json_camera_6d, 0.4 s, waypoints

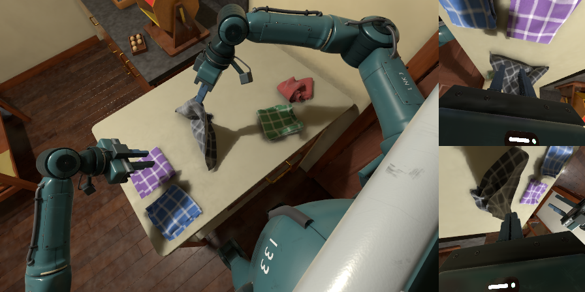R -53 -138 581, -39 55 74, -29 69 -66, 2. L -209 38 589, 56 2 83, -56 -73 39, 29. Base. Camera 1505, -9 -43 -90
{"right": {"position": [-0.053, -0.138, 0.581], "rotation": [0.877, 0.469, 0.110, -0.289, 0.695, -0.659], "gripper": 0.002}, "left": {"position": [-0.209, 0.038, 0.589], "rotation": [-0.616, 0.678, 0.401, -0.557, -0.735, 0.388], "gripper": 0.029}, "base": [0.000, 0.000, 0.000]}

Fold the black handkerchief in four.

{"right": {"position": [-0.047, -0.161, 0.544], "rotation": [0.925, 0.294, 0.242, -0.089, 0.785, -0.613], "gripper": 0.000}, "left": {"position": [-0.218, 0.034, 0.586], "rotation": [-0.591, 0.679, 0.436, -0.556, -0.734, 0.390], "gripper": 0.029}, "base": [0.000, 0.000, 0.000]}
